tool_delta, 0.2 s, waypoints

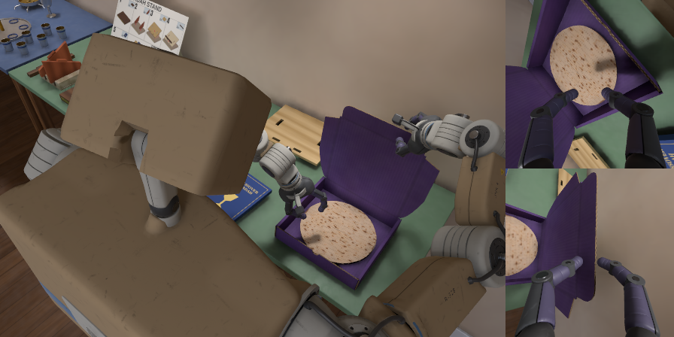R 388 643 753, -2 64 77, 47 -68 57, 22, tips 0 -19 146, 0 20 146. L 183 881 694, 47 88 6, -88 47 -11, 36, tips 0 26 146, 0 -26 146. Base. Camera 1771, 2 72 70, 100 -2 0

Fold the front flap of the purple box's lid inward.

R499496507500500500493t500504500i500496500 L500500500t500501500i500500500 B500500500
